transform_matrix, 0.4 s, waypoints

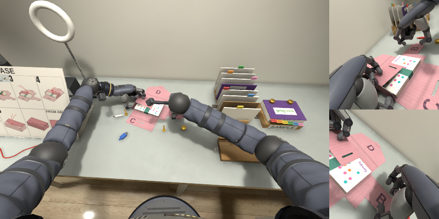R 547 -56 824, 3 0 -100, 99 -10 3, 28, tips 16 16 108, 16 76 108, 6 43 74, -10 40 66, -22 39 59. L 598 115 820, -15 -44 -88, -52 80 -31, 36, tips 15 -12 112, 15 -82 114, 6 -44 74, -10 -40 66, -21 -39 59. Base. Camera 122 -3 1410, 59 -2 -81, -3 -100 0
right matrix: 0.104 0.994 0.031 0.547 0.995 -0.104 -0.004 -0.056 -0.001 0.031 -1.000 0.824; gripper: 0.028; thumb: 0.016 0.016 0.108; index: 0.016 0.076 0.108; middle: 0.006 0.043 0.074; ring: -0.010 0.040 0.066; little: -0.022 0.039 0.059
left matrix: -0.841 -0.519 -0.154 0.598 -0.411 0.796 -0.444 0.115 0.353 -0.310 -0.883 0.820; gripper: 0.036; thumb: 0.015 -0.012 0.112; index: 0.015 -0.082 0.114; middle: 0.006 -0.044 0.074; ring: -0.010 -0.040 0.066; little: -0.021 -0.039 0.059
base: 0.000 0.000 0.000

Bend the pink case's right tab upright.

right matrix: -0.196 0.979 0.049 0.542 0.981 0.196 0.013 -0.068 0.004 0.051 -0.999 0.824; gripper: 0.016; thumb: 0.016 0.027 0.105; index: 0.017 0.065 0.105; middle: 0.006 0.043 0.072; ring: -0.010 0.040 0.065; little: -0.021 0.040 0.058
left matrix: -0.835 -0.524 -0.164 0.597 -0.416 0.799 -0.434 0.117 0.359 -0.294 -0.886 0.812; gripper: 0.034; index: 0.014 -0.078 0.115; little: -0.021 -0.039 0.060
